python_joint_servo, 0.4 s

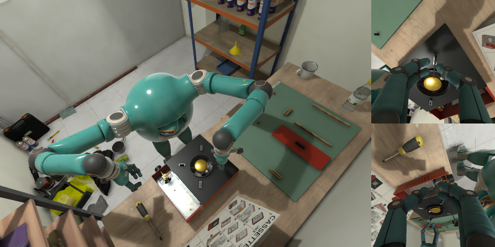R joints 127 106 -73 126 -53 89 63, 359 -262 201, 6 26 -96, -98 19 -2, 17, tips 0 -18 145, 12 17 147, -12 16 146. L joints 123 55 -74 99 -69 98 41, 460 88 143, -6 3 -100, 84 -53 -7, 12, tips 0 15 145, 12 -14 146, -12 -14 147. Torso joints 410. Base. Camera 719 -118 972, -53 18 -83, 49 86 -13
right.servo_j([2.213, 1.845, -1.266, 2.194, -0.922, 1.554, 1.108])
right.gripper.move(0.017)
right.move_thumb(0.000, -0.018, 0.145)
right.move_index(0.012, 0.017, 0.147)
right.move_middle(-0.012, 0.016, 0.146)
left.servo_j([2.152, 0.961, -1.289, 1.735, -1.205, 1.719, 0.718])
left.gripper.move(0.012)
left.move_thumb(0.000, 0.015, 0.145)
left.move_index(0.012, -0.014, 0.146)
left.move_middle(-0.012, -0.014, 0.147)
torso.move(0.410)
base.move(0.000, 0.000, 0.000)

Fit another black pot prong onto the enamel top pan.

right.gripper.move(0.018)
right.move_thumb(0.000, -0.017, 0.145)
right.move_index(0.012, 0.018, 0.147)
right.move_middle(-0.012, 0.017, 0.146)
left.servo_j([2.137, 1.176, -1.272, 1.928, -1.163, 1.698, 0.958])
left.gripper.move(0.013)
left.move_index(0.012, -0.015, 0.146)
left.move_middle(-0.012, -0.015, 0.147)
